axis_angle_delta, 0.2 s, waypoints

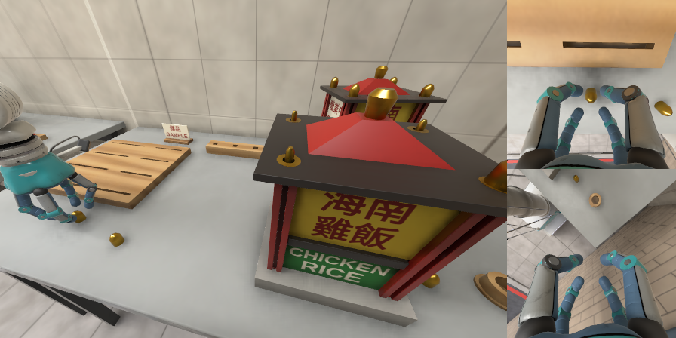R 271 -397 321, 0 0 -100, 8 -100 0, 37, tips 0 -25 123, 25 0 124, 0 25 123, -25 0 123. L 298 456 33, 0 -2 -100, 75 -67 1, 37, tips 0 25 123, 25 0 123, 0 -26 123, -25 0 124. Base. Head 15 35. Camera 162 23 308, 79 21 -57, 26 -97 0

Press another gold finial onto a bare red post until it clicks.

right position: 0.0 0.0 0.0; gripper: 3.7; thumb: 0.0 -0.1 0.0; index: 0.1 0.0 0.0; middle: 0.0 0.0 0.0; ring: 0.0 0.0 0.0
left position: 0.0 0.1 -1.6; rotation: 0.63 -0.77 -0.05 0.1; gripper: 2.5; thumb: 0.0 -0.4 -0.1; index: -0.6 0.0 -0.2; middle: 0.0 0.6 -0.1; ring: 0.6 0.0 -0.2
base: 0.0 0.0 0.0
head: -0.1 0.0
